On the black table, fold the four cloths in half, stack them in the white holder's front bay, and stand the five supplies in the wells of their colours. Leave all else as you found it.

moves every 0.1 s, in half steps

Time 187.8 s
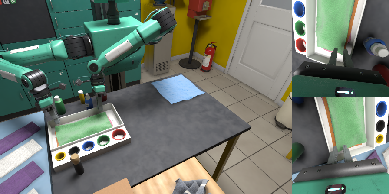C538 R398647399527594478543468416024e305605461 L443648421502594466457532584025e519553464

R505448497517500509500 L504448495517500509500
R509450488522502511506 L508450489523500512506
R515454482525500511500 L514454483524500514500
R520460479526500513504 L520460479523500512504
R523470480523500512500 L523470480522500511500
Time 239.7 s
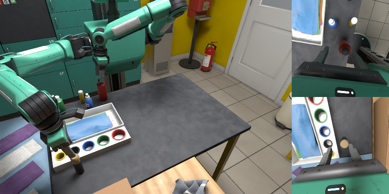C538 R436631348515599509546501411051e357584406 L439624455486599491454501589070e531536477

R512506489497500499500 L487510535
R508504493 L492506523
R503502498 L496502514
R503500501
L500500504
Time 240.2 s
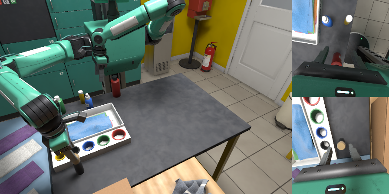C538 R437632346515599508546500411051e360585405 L437626459486599492454501589070e529535477

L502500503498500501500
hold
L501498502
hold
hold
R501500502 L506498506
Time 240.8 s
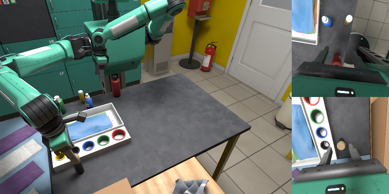C538 R437632346515599507546500411051e360585405 L437626459486599491454501589070e529534478

R501502502 L515496510
R502506503e503500498 L527496515
R502512503e503502498 L536498519
R501516502e503506498 L542502522
R501520502e502508499 L544506526
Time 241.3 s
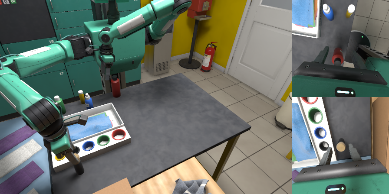C538 R437636346515599507546500411051e360585405 L446626463485599491454501589070e536533481

R501524502 L542512522
R502526503 L539518520
R501526502 L530526517
R501526502 L524534514
R501526502 L518542511
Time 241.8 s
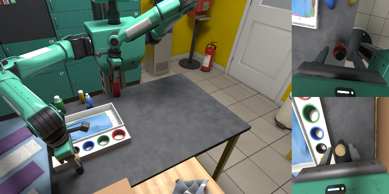C538 R438643346515599508546500411051e360588404 L454633468485599491454501589070e543534483

R502526503 L515546510
R502522503 L508546507
R499516503 L505542504
R499510503 L502532503e488510486
R502506503 L501518502e492506493
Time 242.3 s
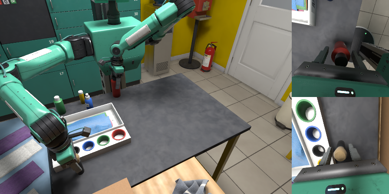C538 R438649346515599508545500411051e359590404 L456644468486599491454501589070e540537479

L502508503e498504497
Le501504497
hold
hold
R499498503499500498496 L501498502500500500496
hold
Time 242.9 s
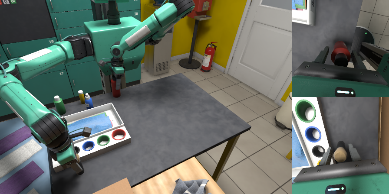C538 R438649346516598507546499411047e359590404 L456645469486599491454501589066e539537479

R501496502500500500496 L499498503500500500496
R503496501
R501498502500500500497
hold
hold
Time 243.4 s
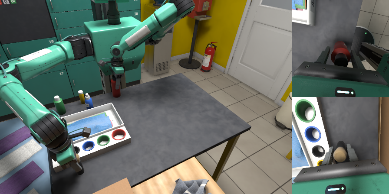C538 R438649346516598508545499411040e359591404 L456645469486599491454501589062e539537478

R501496502500500500496 L502498503500500500496
hold
R502496503500500500496 L501498502498500501496
hold
R499498503498500501496 L499500503500500500496
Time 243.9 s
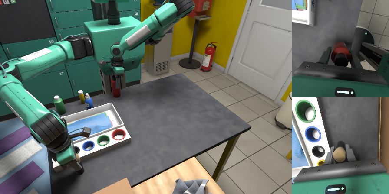C538 R438649346516598508546500411032e359591404 L456645469485599491454501589054e539537479

hold
R501498502 L501498502500500500496
hold
R501498502500500500496 L501498502500500500496
hold
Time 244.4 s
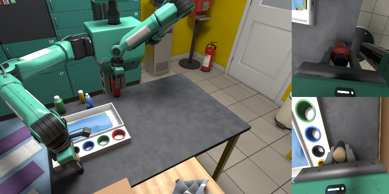C538 R438649346516598507546499411031e359590404 L456645468486599492454501589048e539537478

hold
hold
R501496502 L500494504
R501494502 L502486503
R501490502 L501474502
R502486503 L501466502
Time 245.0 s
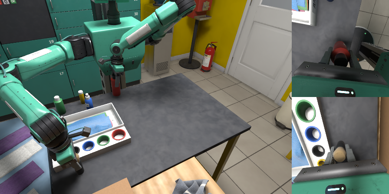C538 R438648345516598507545499411031e359590404 L456641468486599492454501589048e541537480

R502482503 L502458499
R501478502 L504452491
R501476502 L510450469
R501474502 L518452446e533508509
R501470502 L521464431e528516500
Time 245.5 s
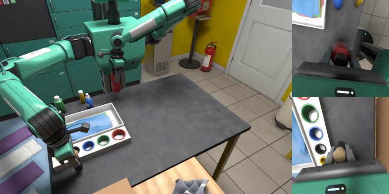C538 R438643345516598507546499411031e360588404 L459629459486599492454501589048e548536483

R500468504 L522478421e522526490
R496468509 L519490416e514530483
R493470513 L518492414498500501500e507530480
R492476518 L517494412
R490484524 L516496411
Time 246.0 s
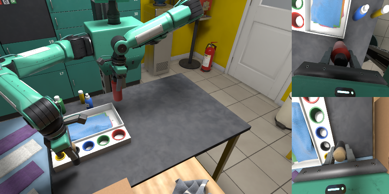C538 R436636348516599507545499411031e357586406 L464627435485599492454500589048e551543479

R487492526 L513496410
R484494529 L514496407
R485494531 L513498410
R485494531 L514498412
R485496531 L513498413e470530471
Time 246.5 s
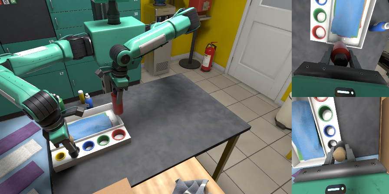C538 R432635356516599507545499411031e350586409 L468627409485599492454500589048e548553471

R484500532e479500512 L513500413
R484502529e483500510 L509502419
R489502525e486502508 L506504425
R493502520e491504505 L505506435
R493502516e495504503 L504510445
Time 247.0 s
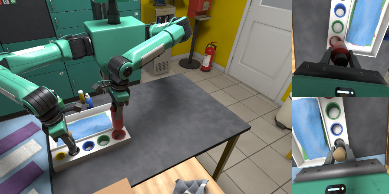C538 R429636362516599507546499411031e344586413 L470629388485599492454500589048e538561464

R495504512e498504501 L502514462
R498506508e500502500 L501516481
R499504507 L502514492
L502510499
hold
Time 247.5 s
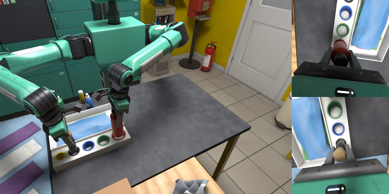C538 R428638363516599507546499411031e343587414 L470633383486599492454501589048e535566461

R499498503 L500498504
hold
R501498502
hold
R502500503 L503500505
R502502503 L504502507
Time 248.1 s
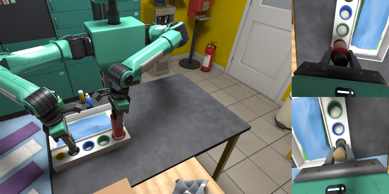C538 R428638363516598507546499411031e343587414 L470634384486599492454501589048e535566461

R502504503 L501504506
R501506502 L500506504
R499510503 L499508503
R499512503 L501512502
R502514503 L501514502
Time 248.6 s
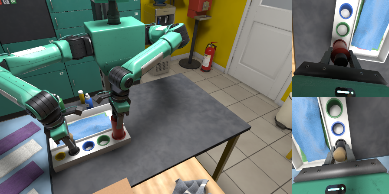C538 R428642363516598507546499411031e343588413 L470637384486599492454501589048e536567461

R502516503 L502516503
R501516502 L502518503
R499516503 L502516503
R499514503 L499512503
R499510503 L499510503
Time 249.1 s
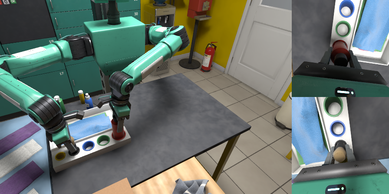C538 R428647363516598507545499411031e343590413 L470642384486599492454501589048e536570460

R502506503 L502508503
R502504503 L502506503
R501502502
L499500503
R499500503
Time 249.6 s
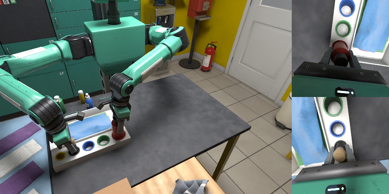C538 R428648363516598507545499411031e343590413 L470644384486599492454501589048e536571460

hold
hold
R501502502500500500515 L502498503498500501518
hold
L501498502500500500500
hold
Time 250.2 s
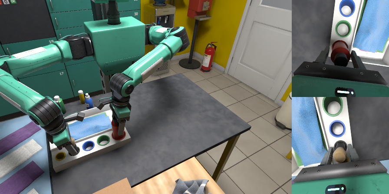C538 R428648363516598507545499411046e343590413 L470644384485599491454501589066e536571460

R500494504 L500496504
R500492504 L502492503
R501488502 L502486503
R501482502 L502478503
R502476503 L502470503
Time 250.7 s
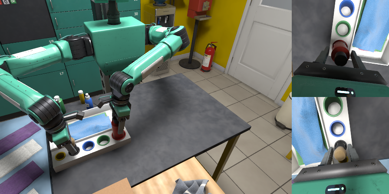C538 R428646363516598507545499411046e343590413 L470641384485599491454501589066e536570460

R502470503 L503462505
R501464502 L508452507
R499458503 L515442510
R500454504500500500520 L524444514
R500448504e504478500 L532452521
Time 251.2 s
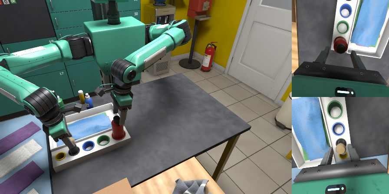C538 R428637363516598507545499411047e343588414 L473628386485599491454501589066e539563463

R496450514e501482502 L544462533
R486458528e487494510 L556472547
R477472541e474498519 L560482553
R474484547 L558486554e559480540
R473494550 L556492555
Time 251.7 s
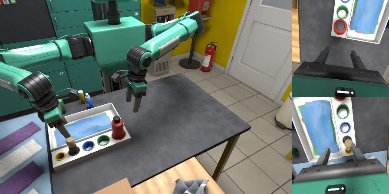C538 R423628371516598507545499411066e337585418 L488622397485598491454501589066e555557473

R472496548 L556494555
R472496548 L556494558
R470496549 L552494560
R469496552 L550496561
R470498549 L549496562e546490550
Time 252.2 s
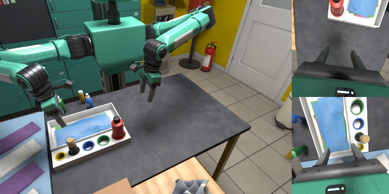C538 R415627384516598507545499411066e327588427 L502621413485598491454501589066e572554487

R472498548 L546498561
R472498548 L544498562
R473498545 L542498562
R475500542 L537498557
R477500536 L530498550
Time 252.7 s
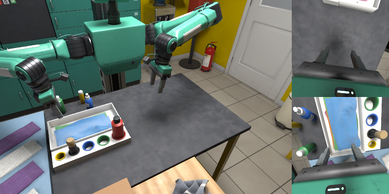C538 R407628395516598507545499411066e319592437 L514621429485598491454501589066e584553502

R481500531 L523498545
R485498527 L519500538
R488498520 L515500531
R492498514 L510498522
R495500512 L508498514e503496510
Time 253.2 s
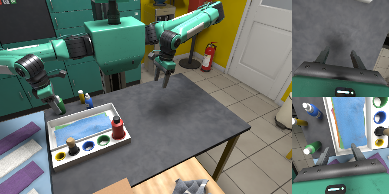C538 R403628401516598507545499411066e315594442 L518621438485598491454501589066e589553510

L505498509
hold
hold
hold
B496500500
L500498504499500498500 B484500500
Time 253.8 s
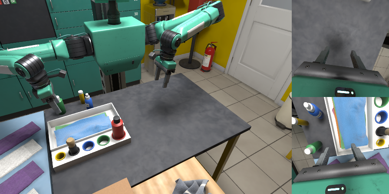C538 R403628402516598507545499411066e314595443 L519621439485598492454500589066e589553511

R498496505 L498498505 B469500500
B456500499
B449500499
B448500499
B455500500
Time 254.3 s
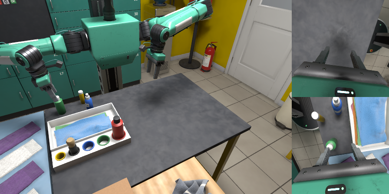C538 R391628424516598507545499411066e303595464 L507620460486599491454502589066e578552532

B469500500
B484500500
hold
hold
L502498503
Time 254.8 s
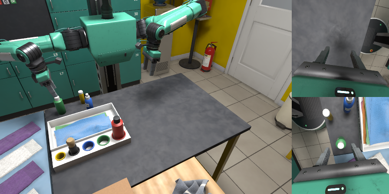C538 R388629430516598507545499411066e300594471 L504621467486599492454501589066e574553539

hold
hold
hold
hold
R501504502
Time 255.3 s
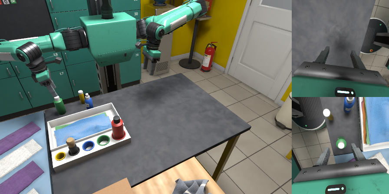C538 R388628431516598507545499411066e299595472 L504621467486599491454501589066e574552539

R501508502
R501518502
R503530501
R504540503
R501544502
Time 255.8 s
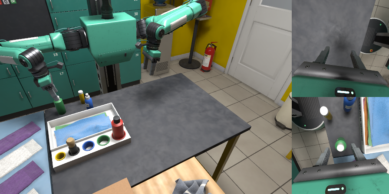C538 R388635431516598507545499411066e299595472 L504621467486599491454501589066e574552539

R499546503
R499544503
R502540503
R502534503
R501522502
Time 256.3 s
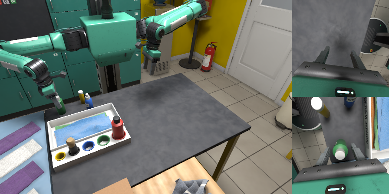C538 R388647431516598507545499411066e298597473 L504621467486599491454501589066e574552539

R499512503
R499504503
hold
R501498502
R501498502500500500496
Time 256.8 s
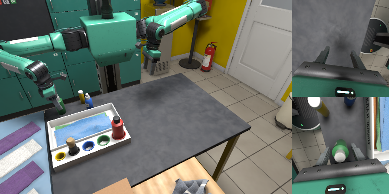C538 R388649431516598507545499411066e298597473 L504621467486599491454501589066e574552539

hold
R501498502500500500496
hold
R502496503500500500496
hold
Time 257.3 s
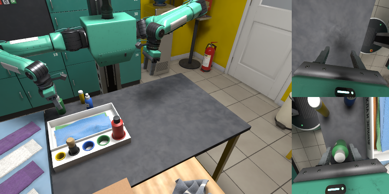C538 R388649431516598508545499411055e298597473 L504621467486599491454501589066e574552539

R501498502498500501496
hold
R499498503500500500496
hold
R501498502500500500496
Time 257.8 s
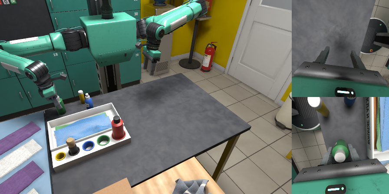C538 R388649431516598507545499411043e298597473 L504621467486599491454501589066e574552539

hold
R501498502500500500496
hold
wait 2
R500498504500500500496
hold
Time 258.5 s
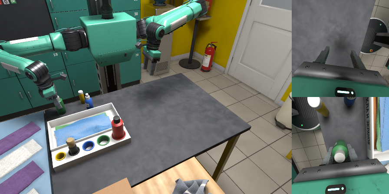C538 R388649431516598507545499411041e298597473 L504621467486599491454501589066e574552539

hold
R501498502
hold
R501494502
R501490502
R501480502
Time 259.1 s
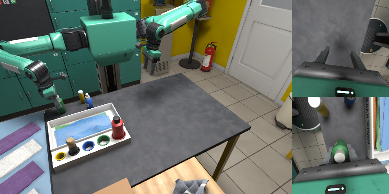C538 R388649430516598508545500411041e298597473 L504621467486599491454501589066e574552539

R501470502
R503460501
R503452498
R514446488
R529444470
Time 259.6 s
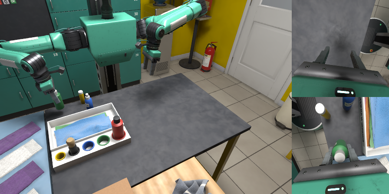C538 R389638429516598507545499411041e300595471 L504621467486599491454501589066e574552539

R543456455
R554476449e552474437
R565490448e556470436
R574492447e566472433
R579494449e574482431
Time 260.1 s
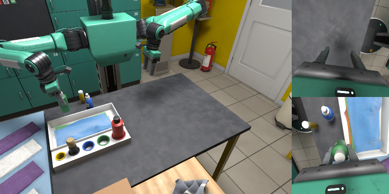C538 R403632416516598508545500411041e314589454 L504621467486599491454501589066e574553539

R581496448e577482436
R580498446
R574498444
R573498445
R571498446
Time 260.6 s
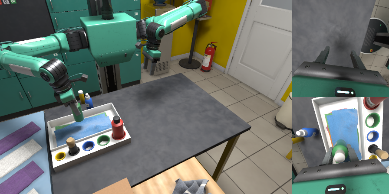C538 R426632399516598508545500411041e335585439 L504621467486599491454501589066e574553539

R572498448
R573500445
R571502446
R567502451e586494473
R561504457
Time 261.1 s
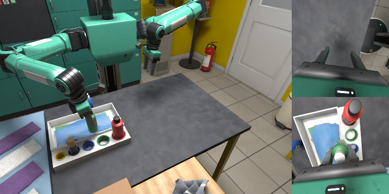C538 R444632385516598508545500411041e358584429 L504621467486599491454501589066e574552539

R548510464
R535514473
R522514483
R511514491498500501500
R503512498
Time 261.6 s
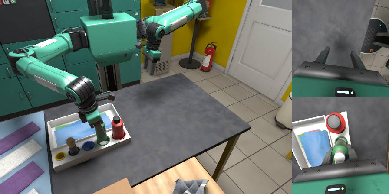C538 R455636377516598508545500411041e369585426 L504621467486599491454501589066e574552539

R501508502
hold
hold
hold
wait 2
R498496501 L499498503
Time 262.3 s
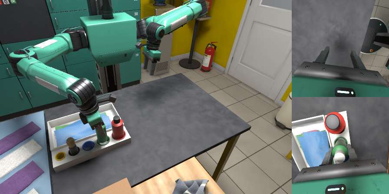C538 R455638377515599508545500411041e370586426 L504621467486599491454501589066e574552539

hold
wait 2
R500498504
R503500505
R503504505
R502506503
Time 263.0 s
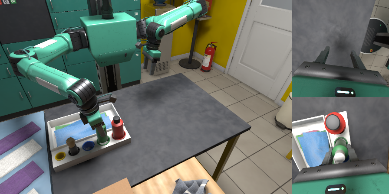C538 R456638377515599508545500411041e370586426 L504621467486599491454501589066e574552539

R501510502
R499512503
R499516503
R499516503
R499518503
